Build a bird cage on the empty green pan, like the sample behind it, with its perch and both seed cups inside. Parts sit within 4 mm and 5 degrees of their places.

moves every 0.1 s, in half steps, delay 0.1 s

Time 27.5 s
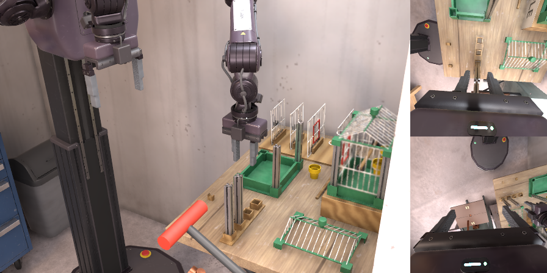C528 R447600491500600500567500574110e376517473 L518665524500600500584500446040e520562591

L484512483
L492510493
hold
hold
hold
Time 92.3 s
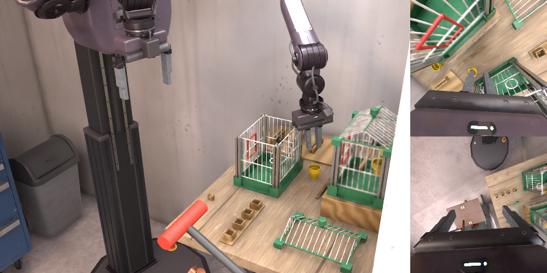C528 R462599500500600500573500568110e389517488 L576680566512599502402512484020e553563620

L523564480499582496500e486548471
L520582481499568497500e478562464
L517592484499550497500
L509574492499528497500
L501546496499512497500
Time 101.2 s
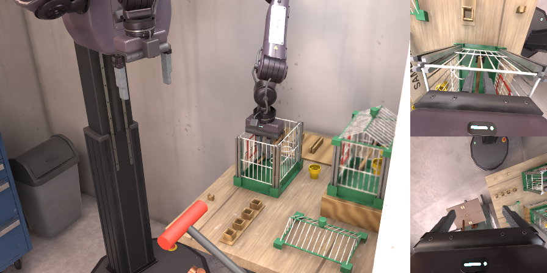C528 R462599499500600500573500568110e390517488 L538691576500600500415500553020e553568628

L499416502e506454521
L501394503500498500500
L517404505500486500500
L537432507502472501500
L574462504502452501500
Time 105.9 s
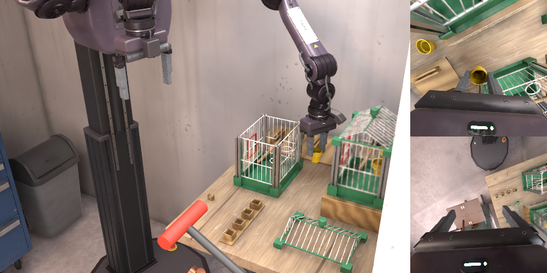C528 R462599500500600500573500568110e390517488 L581690582500600500412500453039e552570630

L478386491502474501500
L463390499500464500500
L446404513500460500500e499462546
L434436526502462501500
L429470535502466501500
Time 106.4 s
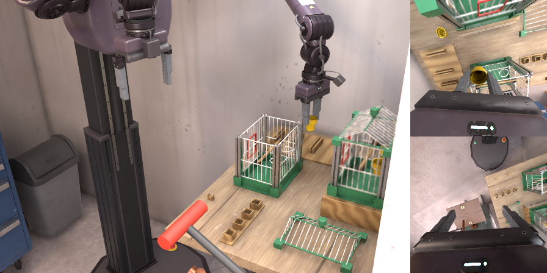C528 R462600499500600500573500568110e390517488 L573661581501600500427500432039e553557645

L436496531500470500500
L449510524500478500500
L466516517502486501500
L479518508501492503500
L488512505499496502500
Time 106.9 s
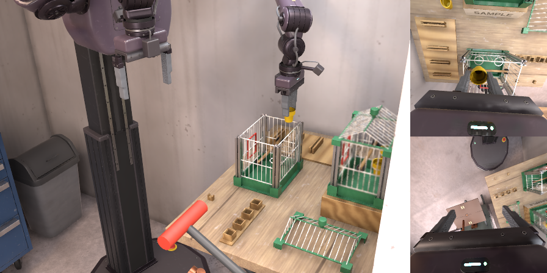C528 R462599500500600500573500568110e390517488 L558659589501600501445501416039e550557654

hold
hold
hold
hold
L498498499
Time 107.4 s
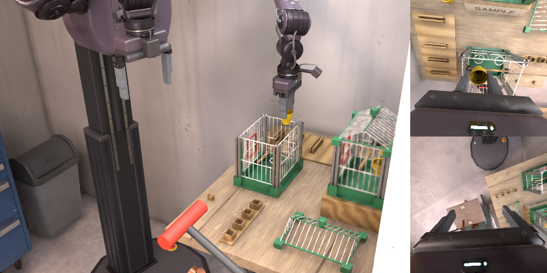C528 R462599500500600500573500568110e390517488 L557661589500600500447500415039e550558654

hold
L498498499501500498500
hold
L496498501
hold
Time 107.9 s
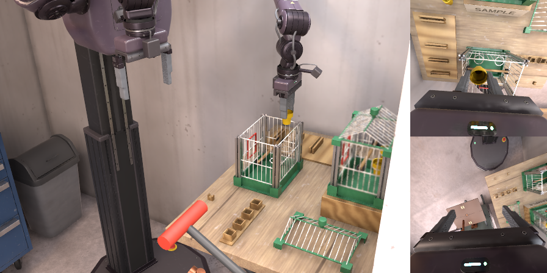C528 R462599500500600500573500568110e390517488 L557661589500600501447501415039e550558654

L499502502
L501508503497500501500
L499520502
L497536501
L497552501
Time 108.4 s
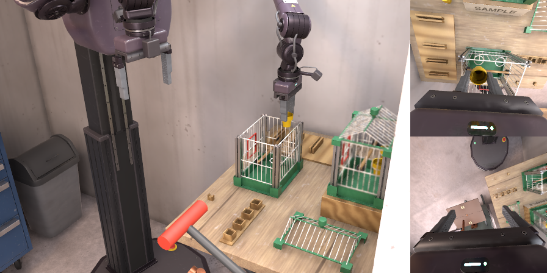C528 R462599500500600500573500568110e390517488 L557665589500600500447499415039e550558654

L498564499
L501568498
L503566497
L503556499
L497544501
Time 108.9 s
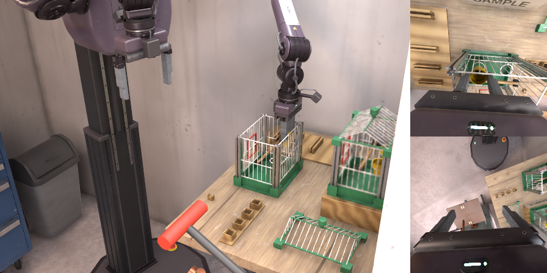C528 R462599499500600500573500568110e390517488 L558683589499600500447500415039e551565647

L497534501e501512475
L497526501
L498516499
L497510501
hold
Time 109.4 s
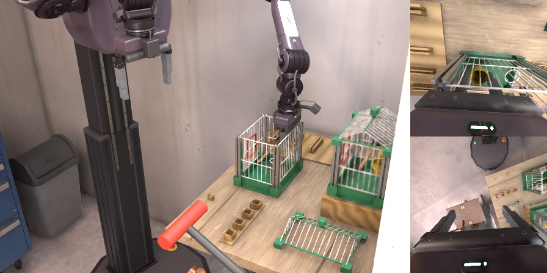C528 R462599500500600500573500568110e390517488 L558691589500600500447500415039e551569643

hold
L497496501501500498510
L497496501500500500509
hold
hold
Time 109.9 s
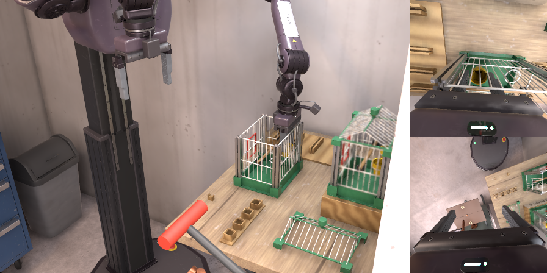C528 R462599500500600500573500568110e390517488 L558691589500600500447500415049e551569643

hold
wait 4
L497476501
L498450499
L498420499
L497402501501500498510
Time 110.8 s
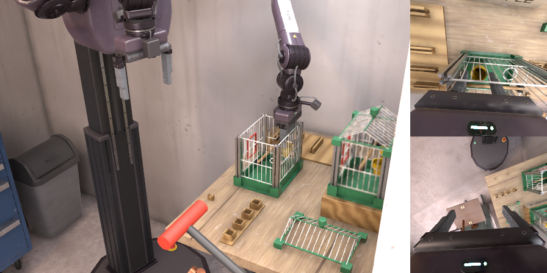C528 R462599499500600500573500568110e390517488 L558686589500600499447499415048e551567645

L497412501
L497436501
L498452499
L498460499502498501500
L497472501
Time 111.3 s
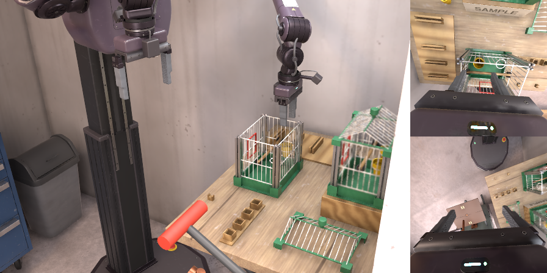C528 R462599500500600500573500568110e390517488 L558665589501600499447500415058e550559653

L498484499
L497492501
L497496501
hold
hold
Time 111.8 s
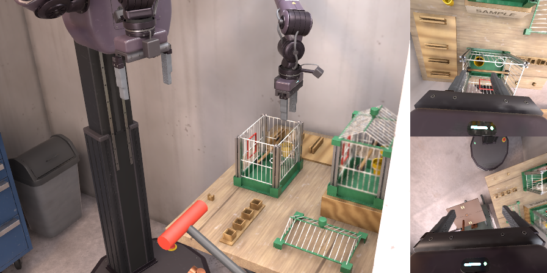C528 R462599500500600500573500568110e390517488 L558661589500600500447501415058e550558654

B501500499
B505502490
B514504473
B523506456
B529507445
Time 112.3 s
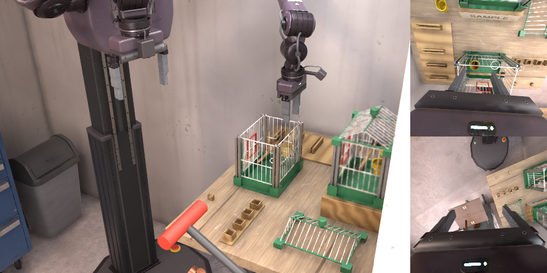C528 R459599497500600500577500564110e388517488 L560661580501600500443500418058e554558648

B530507441
B528506444
B522505456
B514504473
B505501490
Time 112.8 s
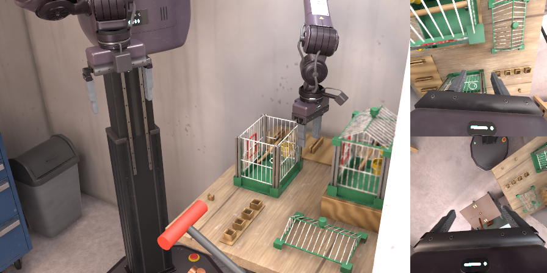C528 R450600481500600501588500548110e377517489 L566662543500600501428501431058e573558612

hold
hold
hold
hold
hold
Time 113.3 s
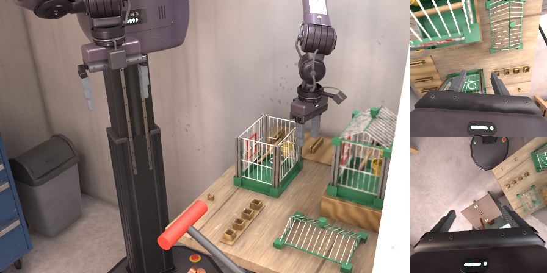C528 R449599483500600500588500547110e376517489 L565661544501600500427500431058e574558609

hold
hold
hold
L506504523500498500500
R497500501 L520514544500494500500
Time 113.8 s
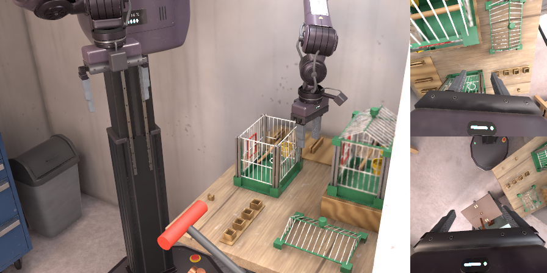C528 R449599482500600500588500547110e376517489 L565661544500600500427500431058e574558609

L536524572500490500500
L546528596500488500500
L547526611500486500500
L546524615498484499500
L549526613498486499500
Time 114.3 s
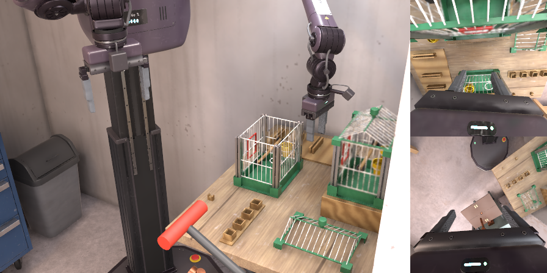C528 R449600482500600500588500547110e376517489 L577668567500600500435500424058e571557626

L552532608500488500500
L558544597500490500500
L566554583501494498500
L577564561501502498500
L584570540500508500500
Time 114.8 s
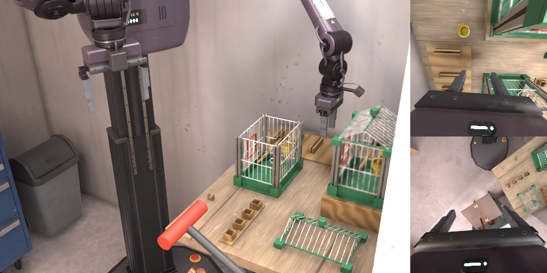C528 R449600482500600500588500547110e376517489 L594681594500600500442500418058e566556638

L585568509500514500500
L582560485501520498500e525552399
L567546473499520497500
L552532466499518497500
L528528477501512498500
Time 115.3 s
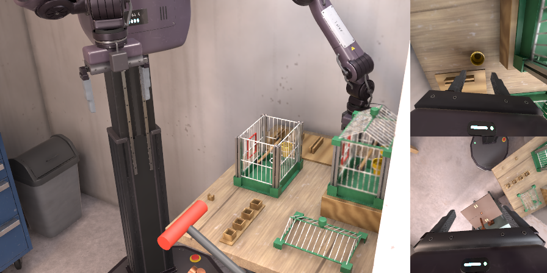C528 R450600482500600500588500547110e376517489 L616698593500600500430500428058e572567616

L515524486501506498500
L506512495
L500502500500502500500
L497498501
hold
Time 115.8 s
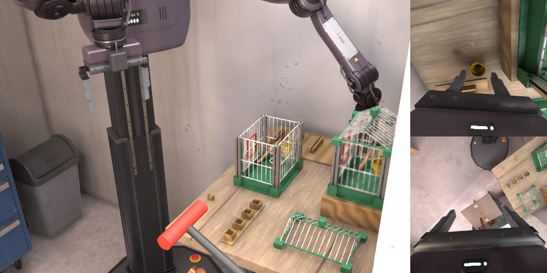C528 R449599482500600500588500547110e376517489 L619702590500600500427500432058e571574608

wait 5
L496496501
hold
hold
hold
L502506501
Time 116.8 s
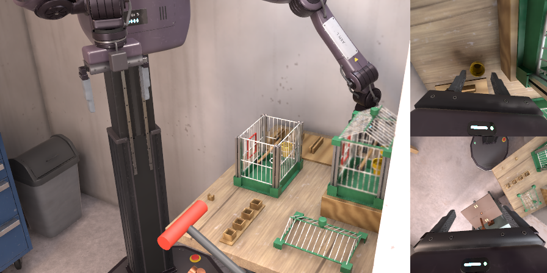C528 R449600482500600500588500547110e376517489 L619702590500600500427500432058e571574608

L506516500499498497500
L504522499
L499522502500500500476
L496518499
L496512501
